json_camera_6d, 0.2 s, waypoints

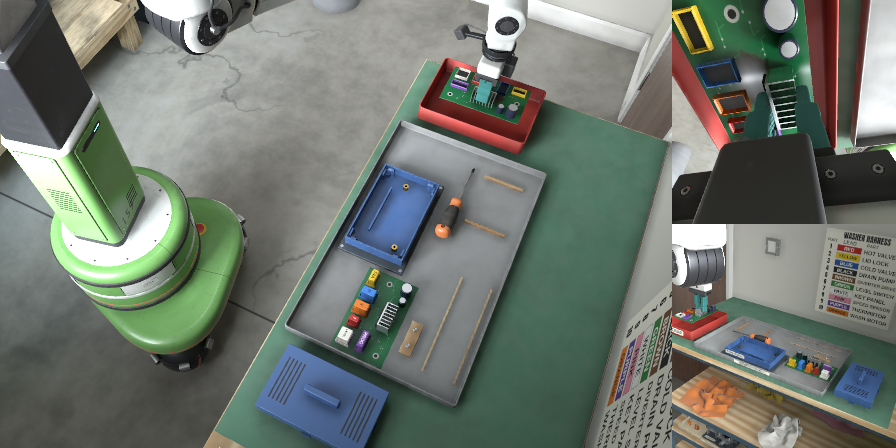R 341 -302 1439, 0 51 86, -43 78 -46, 24. Base. Camera 1187, -1 -51 -86
{"arm": {"position": [0.341, -0.302, 1.439], "rotation": [0.902, 0.371, -0.222, -0.433, 0.775, -0.460], "gripper": 0.024}, "base": [0.000, 0.000, 0.000]}

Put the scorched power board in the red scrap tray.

{"arm": {"position": [0.343, -0.299, 1.447], "rotation": [0.899, 0.375, -0.226, -0.438, 0.776, -0.454], "gripper": 0.000}, "base": [0.000, 0.000, 0.000]}
